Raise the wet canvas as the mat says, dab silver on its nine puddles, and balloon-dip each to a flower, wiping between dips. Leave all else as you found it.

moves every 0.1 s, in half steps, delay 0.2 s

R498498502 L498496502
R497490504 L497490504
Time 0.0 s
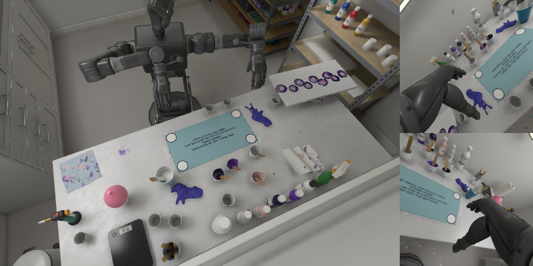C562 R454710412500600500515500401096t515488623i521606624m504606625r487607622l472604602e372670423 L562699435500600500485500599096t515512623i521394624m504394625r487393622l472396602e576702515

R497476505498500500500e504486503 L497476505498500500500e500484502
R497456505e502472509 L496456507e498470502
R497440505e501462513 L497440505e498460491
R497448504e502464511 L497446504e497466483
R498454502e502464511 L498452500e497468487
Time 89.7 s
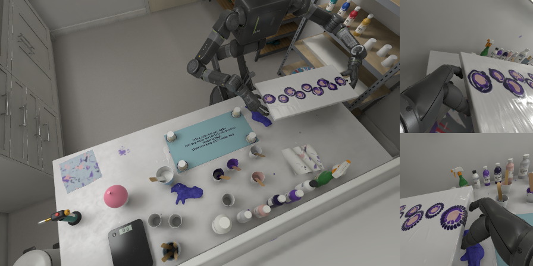C562 R586731415581557514518499402092t515492624i524598627m507601626r490540566l478539560e490731485 L701731449425557467461501592095t514508624i523398625m506399626r490460566l478461560e717710565

Ri501506497 Lt502499500i501502501 B500491500
Ri501506496 B500490500
Ri501505497 Li501502501 B500490500
B500489500
Ri500499500 Lt501499500i501502500 B500489500
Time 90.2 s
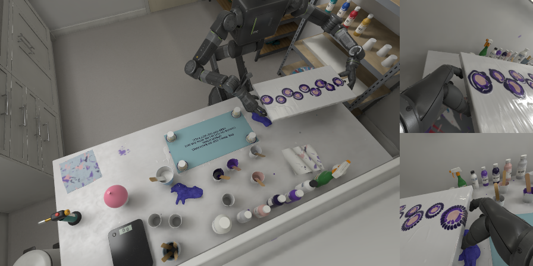C562 R582731413581557514518499402095t515492624i524603624m507601626r490540566l478539560e485731483 L696731448425557467461501592093t515507624i524398626m506399626r490460566l478461560e712710563

Rt501501500i500497502 Lt501498501 B501489500
Ri500496502 Lt502497501i501498499 B501490500
Rt501502500i500497502 Li502496498 B500491500
Rt501502500i500500501 Li502495497 B500492500
Rt502503501i500500501 Li502494497 B500492500
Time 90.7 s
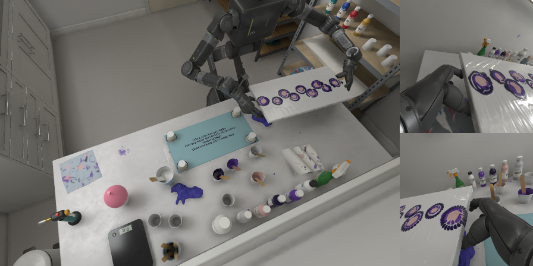C562 R577731411581557514518499402094t515493624i524602624m507601626r490540566l478539560e480731481 L691731445425557467461501592089t516505625i524403627m506399626r490460566l478461560e707710561

Lt501499500i501494496 B500493500
Ri501499501 B500495500
hold
Li500499500
Ri501498500 Lt500501500i500500501 B500499500
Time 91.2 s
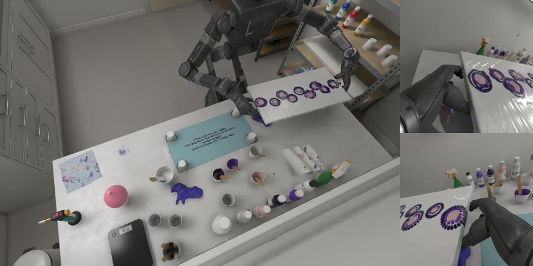C562 R574731410581557514518499402091t515496625i524603625m507601626r490540566l478539560e478731480 L688731444425557467461501592090t516503625i525396623m506399626r490460566l478461560e705710560

Li500501502 B500498500
Li500502502 B500496500
Rt502500500 B500494500
Ri500501500 Li500503501 B500492500
Li500503501 B500492500
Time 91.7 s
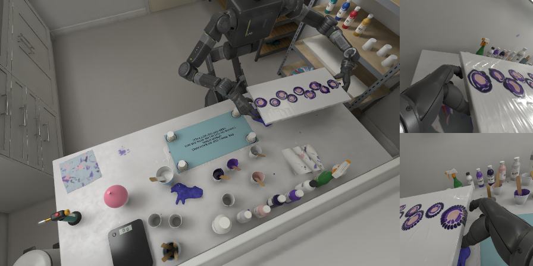C562 R573731409581557514518499402089t515496625i524600626m507601626r490540566l478539560e476731479 L687731444425557467461501592092t515504625i524396625m506399626r490460566l478461560e703710559

B500491500
Lt501499500 B500490500
B500489500
B500489500
B500489500
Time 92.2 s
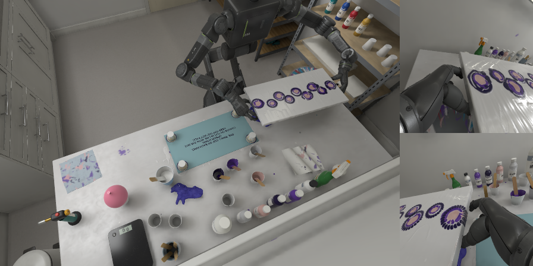C562 R569731408581557514518499402090t515496625i524601626m507601626r490540566l478539560e473731478 L684731442425557467461501592090t515504625i523399626m506399626r490460566l478461560e700710558

B500490500
Ri501501500 B500490500
B500491500
Li501501500 B500492500
B500493500
